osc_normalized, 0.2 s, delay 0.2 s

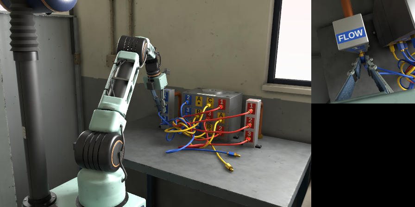R 670 221 119, 31 -1 -95, -1 -100 1, 16. Base. Camera -515 -555 474, 81 55 -23, 56 -83 0

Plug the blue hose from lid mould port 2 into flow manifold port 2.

[0.063, -0.003, -0.005, 0.000, 0.000, 0.000, 1.00, 0.000, 0.000, 0.000]
